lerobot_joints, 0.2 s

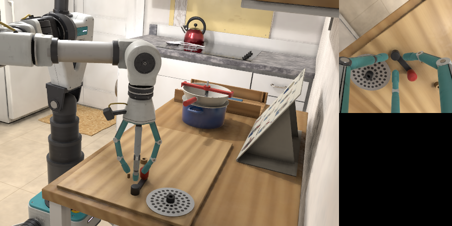R joints 109 71 -102 103 95 -91 -82, 549 -460 75, 0 0 -100, -41 91 0, 35, tips 0 -24 200, 20 12 200, -21 12 200. Torso joints 305. Base. Camera 862 -1174 531, -29 89 -35, 94 34 8
{"j1.pos": 108.6, "j2.pos": 71.0, "j3.pos": -102.3, "j4.pos": 103.0, "j5.pos": 94.7, "j6.pos": -90.6, "j7.pos": -82.3, "grip.pos": 20, "thumb_x.pos": 0.0, "thumb_y.pos": -23.9, "thumb_z.pos": 199.6, "index_x.pos": 20.5, "index_y.pos": 12.0, "index_z.pos": 199.6, "middle_x.pos": -20.5, "middle_y.pos": 11.9, "middle_z.pos": 199.5, "t1.pos": 305.2, "forward.pos": 0.0, "left.pos": 0.0, "turn_left.pos": 0.0}

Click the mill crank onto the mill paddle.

{"j1.pos": 108.4, "j2.pos": 71.0, "j3.pos": -102.5, "j4.pos": 103.1, "j5.pos": 94.4, "j6.pos": -90.2, "j7.pos": -82.3, "grip.pos": 20, "thumb_x.pos": 0.0, "thumb_y.pos": -24.0, "thumb_z.pos": 199.6, "index_x.pos": 20.7, "index_y.pos": 12.2, "index_z.pos": 199.7, "middle_x.pos": -20.6, "middle_y.pos": 12.0, "middle_z.pos": 199.5, "t1.pos": 305.2, "forward.pos": 0.0, "left.pos": 0.0, "turn_left.pos": 0.0}
